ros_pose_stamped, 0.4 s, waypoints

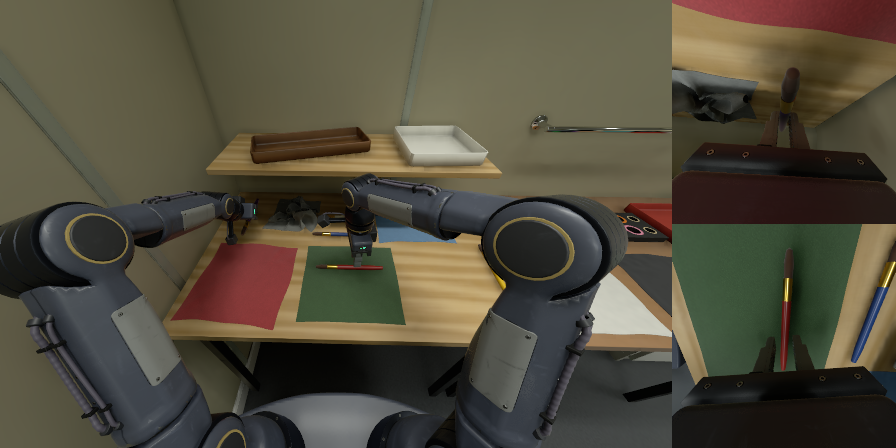R 460 -57 52, 0 -1 -100, 99 10 0, 24. L 656 302 48, 70 0 -72, 0 100 0, 14. Base. Head 0 42. Camera 57 1 550, 74 0 -67, 0 -100 0
right_pose: {position: {x: 0.4598, y: -0.0568, z: 0.0524}, orientation: {x: 0.669, y: 0.743, z: -0.003, w: 0.001}}
right_gripper: {position: 0.0240}
left_pose: {position: {x: 0.6564, y: 0.3020, z: 0.0478}, orientation: {x: 0.000, y: 0.927, z: 0.000, w: 0.375}}
left_gripper: {position: 0.0141}
base: {forward: 0.0000, left: 0.0000, turn_left: 0.000}
head: {pan: -0.001, tilt: 0.735}

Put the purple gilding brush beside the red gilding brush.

right_pose: {position: {x: 0.4495, y: -0.1631, z: 0.0645}, orientation: {x: 0.506, y: 0.862, z: -0.003, w: 0.000}}
left_pose: {position: {x: 0.5314, y: 0.2592, z: 0.0758}, orientation: {x: 0.096, y: 0.942, z: -0.026, w: 0.322}}
left_gripper: {position: 0.0121}
head: {pan: -0.001, tilt: 0.736}
